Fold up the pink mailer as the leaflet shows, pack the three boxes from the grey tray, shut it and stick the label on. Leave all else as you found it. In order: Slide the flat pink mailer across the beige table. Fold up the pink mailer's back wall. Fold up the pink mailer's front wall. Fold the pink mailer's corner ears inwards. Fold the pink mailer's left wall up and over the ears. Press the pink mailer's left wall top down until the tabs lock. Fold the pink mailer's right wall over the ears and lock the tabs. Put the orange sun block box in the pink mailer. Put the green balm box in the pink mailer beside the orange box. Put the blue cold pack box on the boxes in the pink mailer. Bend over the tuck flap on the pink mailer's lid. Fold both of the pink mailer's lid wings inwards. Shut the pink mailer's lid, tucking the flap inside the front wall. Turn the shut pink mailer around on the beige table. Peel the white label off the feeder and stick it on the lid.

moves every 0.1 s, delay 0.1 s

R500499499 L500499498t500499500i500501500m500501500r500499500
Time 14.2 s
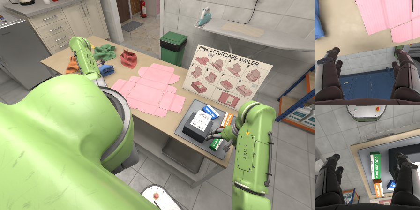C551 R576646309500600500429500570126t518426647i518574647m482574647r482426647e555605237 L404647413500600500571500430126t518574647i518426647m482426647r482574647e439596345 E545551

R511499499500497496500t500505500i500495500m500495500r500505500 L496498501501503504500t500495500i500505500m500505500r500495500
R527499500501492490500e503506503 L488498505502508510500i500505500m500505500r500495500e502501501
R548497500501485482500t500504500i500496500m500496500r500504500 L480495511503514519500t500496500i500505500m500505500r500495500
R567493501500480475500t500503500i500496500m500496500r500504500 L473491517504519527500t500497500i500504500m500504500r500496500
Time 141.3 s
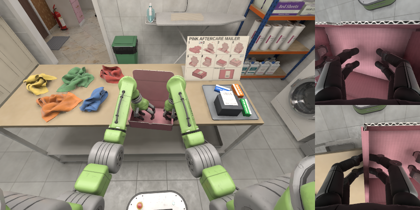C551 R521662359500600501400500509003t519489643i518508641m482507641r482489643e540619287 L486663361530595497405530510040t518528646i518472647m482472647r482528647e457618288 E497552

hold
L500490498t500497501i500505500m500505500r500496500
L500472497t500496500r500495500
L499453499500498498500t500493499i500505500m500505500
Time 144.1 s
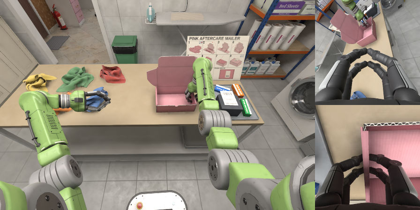C551 R556661392500600500400500497003t518489643i518508641m482508641r482489643e553606315 L438622355581543540506562422000t518506646i518493647m482494646r482507646e432603268 E497552

R500500499 L482492496495486489500i500505498
L489495497496491493500
hold
hold
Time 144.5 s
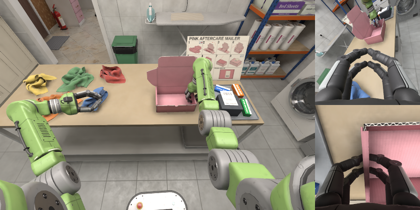C551 R556661392500600500400500497003t518489643i518508641m482508641r482489643e553606315 L431619354578534552529554421000t518506646i518494646m482494646r482507646e432604264 E497552

Li500504498
hold
Lt500497498
hold
L501499499t500498499
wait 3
Rt500514492i500484493m500485493r500521488 Lm500503498
Rt500501500i500499500m500499500r500501500 Lr500497498
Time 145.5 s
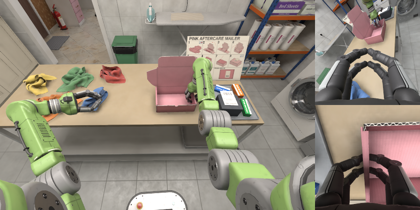C551 R556661392500600500400500497003t518489643i518508641m482508641r482489643e553606315 L431619354578534552529554421000t518506646i518493646m482494646r482507646e432604264 E497552

Rt500499500i500501500m500501500r500499500
Rt500499500i500501500m500501500r500499500
Rt500499499i500501500m500501500r500499499
Rt500498499i500502500m500502500
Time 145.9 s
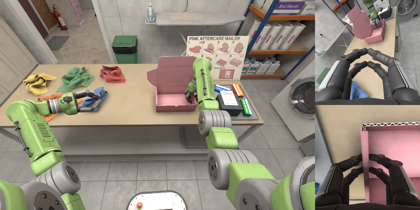C551 R556661392500600500400500497007t518486644i518510642m482510642r482486644e553606315 L431619354578534552529554421000t518506646i518493646m482494645r482507645e432604264 E497552

Rt500497500i500504500m500504500r500497500
Rm500503500 L501499498
Ri500503501m500503501r500497501
Rt500496502i500506503m500506503r500495502
